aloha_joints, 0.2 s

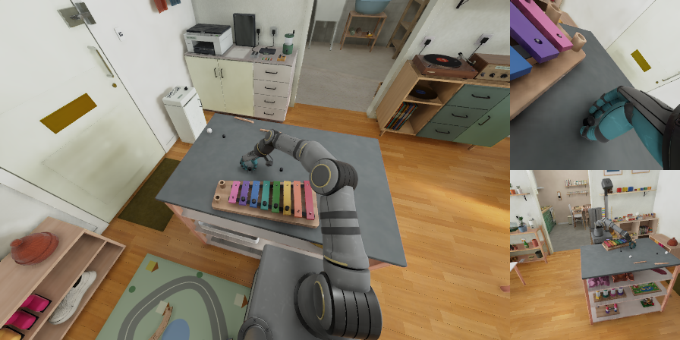R joints -9 61 32 63 8 48 -79, 513 328 15, 0 0 -100, -12 99 0, 26, tips 13 20 105, 17 58 105, 4 59 105. Torso joints 515. Base. Head 15 52. Camera 30 161 664, 58 17 -79, 26 -97 -1
[-0.159, 1.068, 0.567, 1.107, 0.145, 0.841, -1.372, 0.33, 0.013, 0.020, 0.105, 0.017, 0.058, 0.105, 0.004, 0.059, 0.105, 0.515, 0.000, 0.000, 0.000, 0.263, 0.908]

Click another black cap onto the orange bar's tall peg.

[-0.159, 1.067, 0.567, 1.107, 0.145, 0.841, -1.372, 0.19, 0.013, 0.027, 0.105, 0.017, 0.054, 0.105, 0.004, 0.054, 0.105, 0.515, 0.000, 0.000, 0.000, 0.261, 0.908]
